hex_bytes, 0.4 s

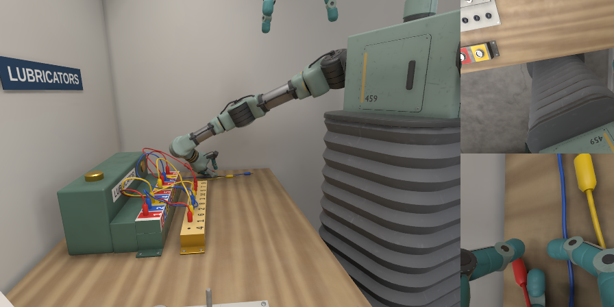R -90 365 1172, 49 64 60, -41 77 -49, 26, tips 0 -22 147, 18 9 146, -19 9 146. L 116 -134 556, 0 100 0, -40 0 91, 142, tips 0 82 147, 71 -41 147, -71 -41 147. Base. Camera 384, -1 23 97, 100 3 0

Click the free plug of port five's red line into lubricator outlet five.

7F275C672800800800BD68008008008128148087FB810801803806801800800800000800800800800800800800800800800800800
